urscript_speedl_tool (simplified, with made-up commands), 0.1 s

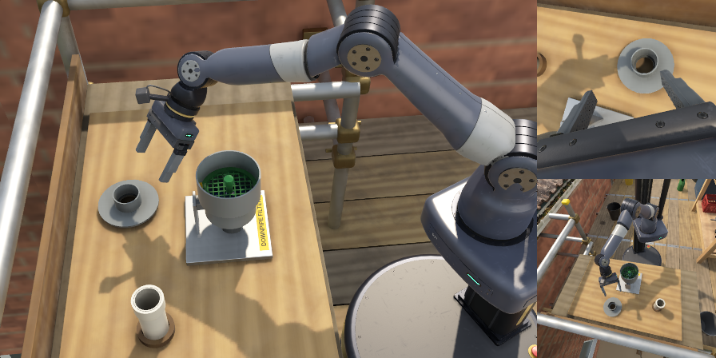R -235 945 862, -47 81 -34, -58 0 82, 92. Base. Camera 1098, 0 76 65, 100 0 0

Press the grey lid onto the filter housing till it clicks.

speedl(in_tool([-0.070, 0.064, 0.158, -0.31, 0.52, 0.37]), a=5)
rq_move(42)
set_base([0.000, 0.000, 0.00])
